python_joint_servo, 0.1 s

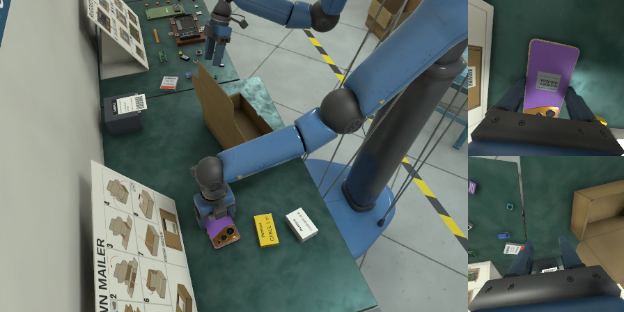R joints 25 2 104 22 -96 -37, 479 -310 144, 31 27 -91, -31 93 17, 50. L joints 1 29 46 0 -75 100, 586 225 13, 0 0 -100, -98 -19 0, 78. Torso joints 790. Base. Camera 627 662 870, -13 -59 -80, -97 24 -2
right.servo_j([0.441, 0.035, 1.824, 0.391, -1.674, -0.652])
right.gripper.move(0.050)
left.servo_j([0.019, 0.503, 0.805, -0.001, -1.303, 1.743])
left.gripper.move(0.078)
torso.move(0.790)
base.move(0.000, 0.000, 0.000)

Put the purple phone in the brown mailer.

left.servo_j([0.019, 0.497, 0.831, -0.001, -1.323, 1.743])
left.gripper.move(0.071)
